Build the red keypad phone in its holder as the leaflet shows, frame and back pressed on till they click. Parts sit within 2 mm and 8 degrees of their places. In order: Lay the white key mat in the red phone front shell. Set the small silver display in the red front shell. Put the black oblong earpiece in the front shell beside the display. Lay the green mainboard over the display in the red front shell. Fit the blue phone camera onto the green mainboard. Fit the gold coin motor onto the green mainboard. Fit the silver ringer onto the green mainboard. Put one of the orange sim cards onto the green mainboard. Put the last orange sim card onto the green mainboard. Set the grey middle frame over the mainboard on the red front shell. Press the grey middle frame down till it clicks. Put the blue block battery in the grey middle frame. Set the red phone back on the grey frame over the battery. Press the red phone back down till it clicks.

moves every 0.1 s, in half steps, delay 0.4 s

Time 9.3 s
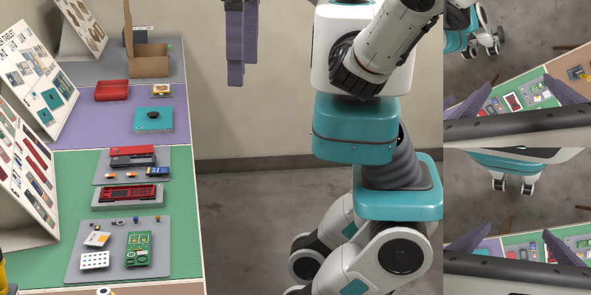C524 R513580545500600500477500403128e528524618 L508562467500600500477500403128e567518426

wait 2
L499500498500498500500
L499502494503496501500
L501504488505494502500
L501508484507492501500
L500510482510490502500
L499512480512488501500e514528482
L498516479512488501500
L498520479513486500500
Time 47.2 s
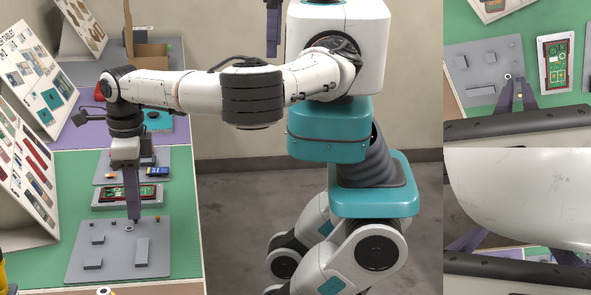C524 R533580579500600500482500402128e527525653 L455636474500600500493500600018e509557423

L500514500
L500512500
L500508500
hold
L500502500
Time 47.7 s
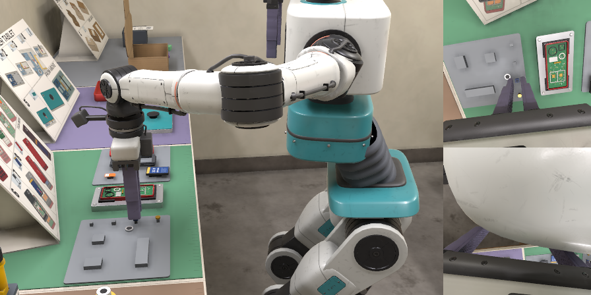C524 R533580579500600500482500402128e527524653 L455636474500600500493500600018e509557424

hold
hold
L500500500501500502491
hold
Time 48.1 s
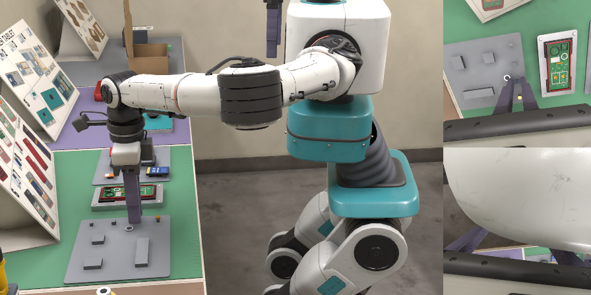C524 R533580579500600500482500402128e527524653 L455638474501600500493500600018e509557424

hold
hold
hold
hold
hold
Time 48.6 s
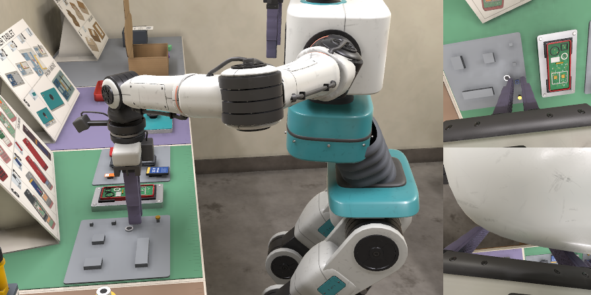C524 R533580579500600500482500402128e527524653 L455638474500600500493500600018e509558423

hold
hold
hold
L500494500
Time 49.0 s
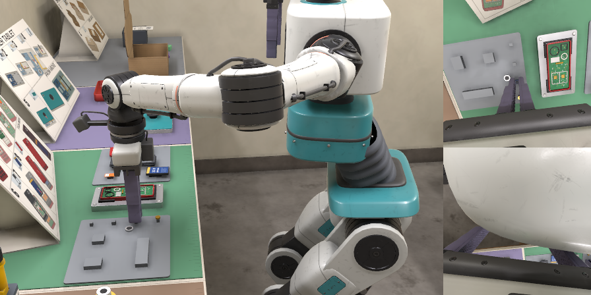C524 R533580579500600500482500402128e527524653 L455638474500600500493500600009e509558423

L499486503
L488482517
L475480535
L460482555499498498500
L448484572
L443492579e434474570
L444498576501500502500e441480571
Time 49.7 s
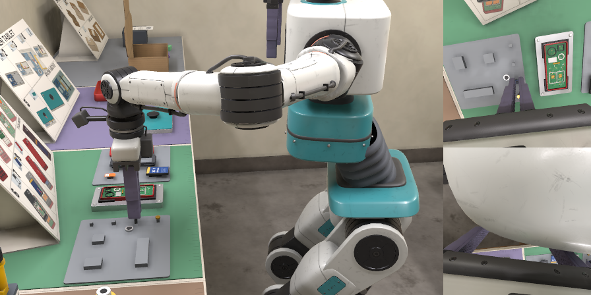C524 R533580579500600500482500402128e527524653 L454636476500600500493500600009e508557424

L456502561e455498555
L469508542e470504539
L484512521
L496512506
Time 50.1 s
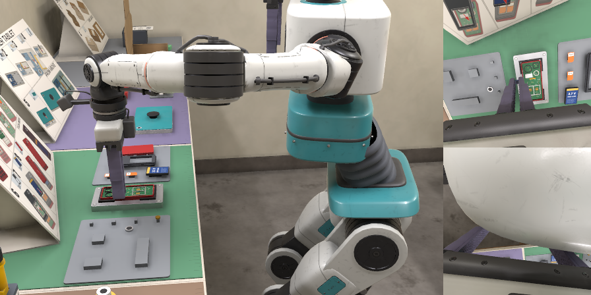C524 R533580579500600500482500402128e527524653 L444633491501600500492500600009e494552437

L499506498
L499502498
hold
hold
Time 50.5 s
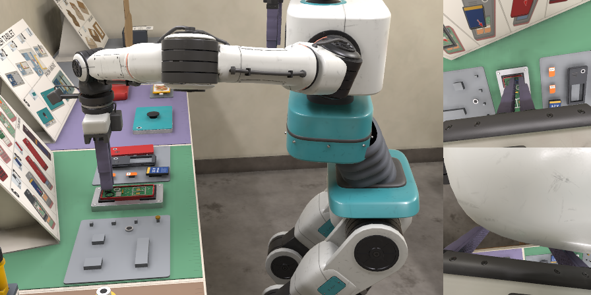C524 R533580579500600500482500402128e527524653 L437634501501600500492500600009e487551447

L500502500
L500506500
hold
hold
L500502500500500500506
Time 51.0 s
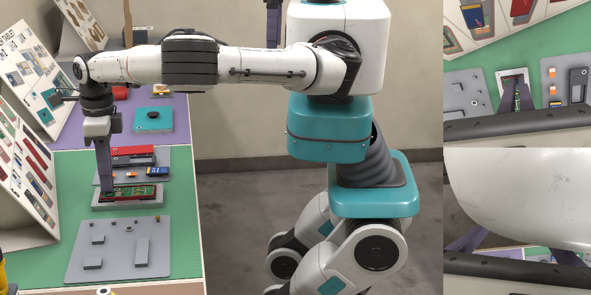C524 R533580579500600500482500402128e527524653 L437635501500600500492500600009e487552447

hold
hold
hold
hold
hold
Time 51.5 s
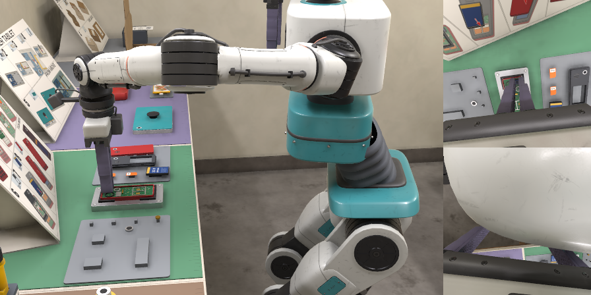C524 R533580579500600500482500402128e527525653 L437636500500600500492500600009e487552447

L500494500
L503486496500500500503
L514482489
L529484477
L547488459
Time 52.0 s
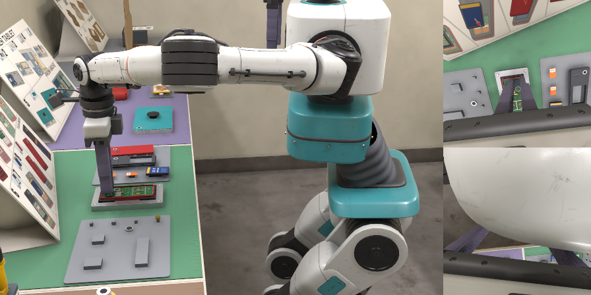C524 R533580579500600500482500402128e527525653 L437636501500600500492500600015e487552447

L561492448
L569496445
L568500443
L568506443
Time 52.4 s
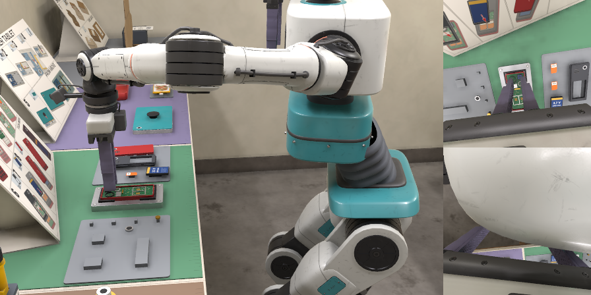C524 R533580579500600500482500402128e527525653 L440633498500600500492500600018e490551443

L567510445
L554512456499502498500
L537514471
L517514485
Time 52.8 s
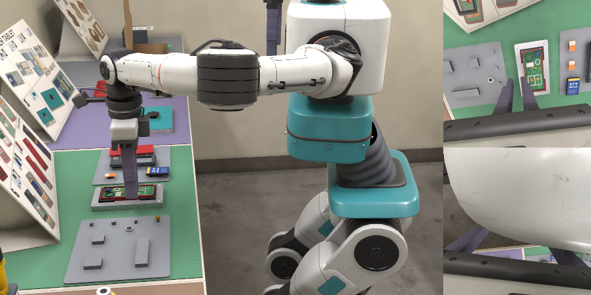C524 R533580579500600500482500402128e527525653 L454632486499600500492499600018e503554429

L506512495
L500506500
hold
hold
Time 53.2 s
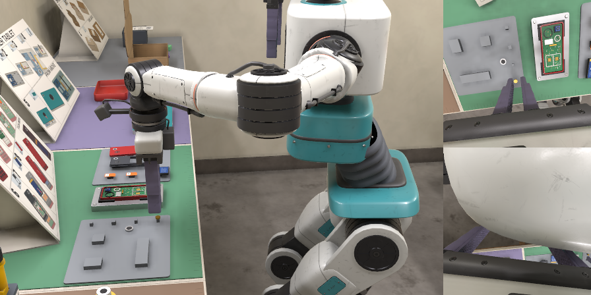C524 R533580579500600500482500402128e527525653 L466634476499600500493500600018e516559419

hold
L500508500
L500514500
L500512500e498496501
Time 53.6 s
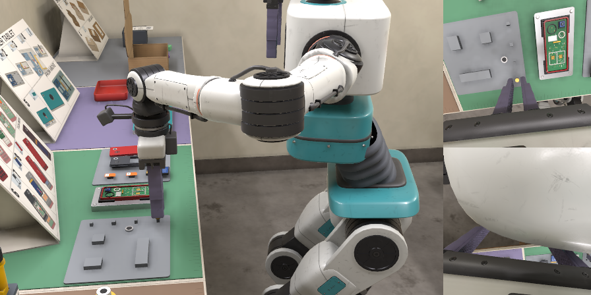C524 R533580579500600500482500402128e527525653 L466636475500600500493500600018e516560419

L498508501e498494501
L498504501
hold
hold
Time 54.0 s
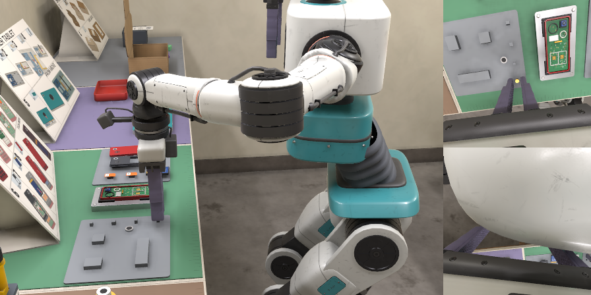C524 R533580579500600500482500402128e527524653 L466638475500600500493500600018e516560419

L500500500500500500490
hold
hold
hold
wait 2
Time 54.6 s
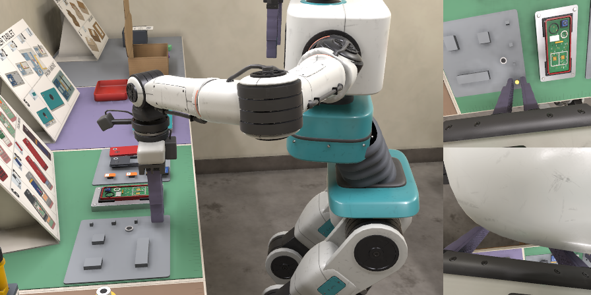C524 R533580579500600500482500402128e527524653 L466638475500600500493500600018e515559420

hold
hold
L500494500
L499486503
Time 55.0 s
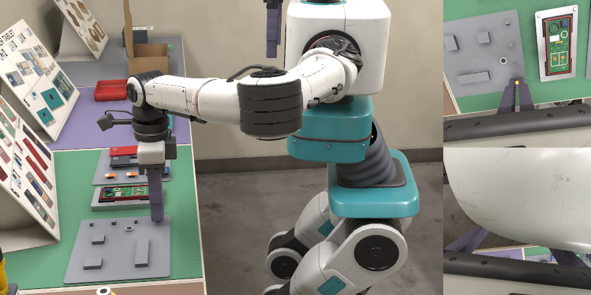C524 R533580579500600500482500402128e527524653 L466638475500600500493500600009e515559420

L485480516
L467480534
L446482553
L429484570500498500500
L424488577e419468575
L427496575e427476578
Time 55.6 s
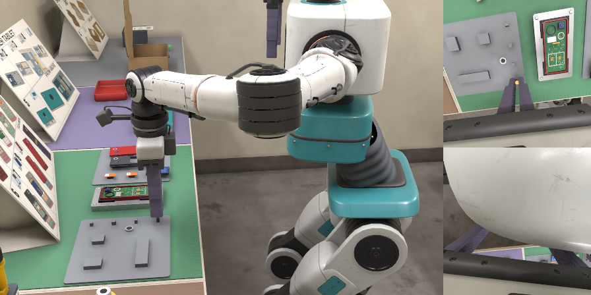C524 R533580579500600500482500402128e527524653 L465636477500600500493500600009e514558421

L440504560
L460512542
L478514519
L492512506
